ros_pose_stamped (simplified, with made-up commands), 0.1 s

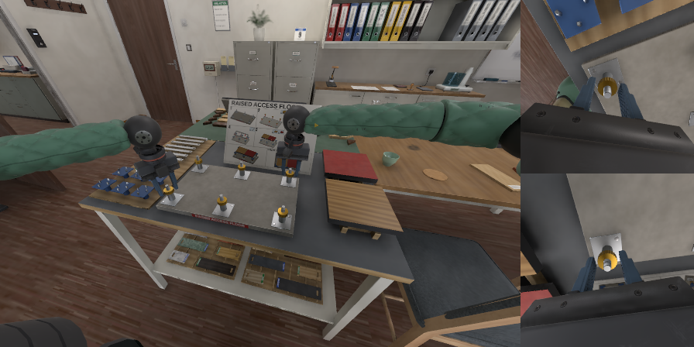R 707 23 51, 0 0 -100, -4 100 0, 40. L 519 430 52, 0 -1 -100, 82 -57 0, 40. Base. Camera 146 23 455, 78 17 -60, 21 -98 0
right_pose: {position: {x: 0.7068, y: 0.0225, z: 0.0507}, orientation: {x: 0.022, y: -1.000, z: 0.001, w: 0.000}}
right_gripper: {position: 0.0404}
left_pose: {position: {x: 0.5191, y: 0.4299, z: 0.0517}, orientation: {x: 0.886, y: 0.463, z: -0.003, w: 0.002}}
left_gripper: {position: 0.0399}
base: {forward: 0.0000, left: 0.0000, turn_left: 0.000}

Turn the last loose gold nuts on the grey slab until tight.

right_pose: {position: {x: 0.7071, y: 0.0222, z: 0.0514}, orientation: {x: 0.272, y: -0.962, z: 0.002, w: 0.001}}
left_pose: {position: {x: 0.5194, y: 0.4293, z: 0.0513}, orientation: {x: 0.744, y: 0.668, z: -0.003, w: 0.000}}
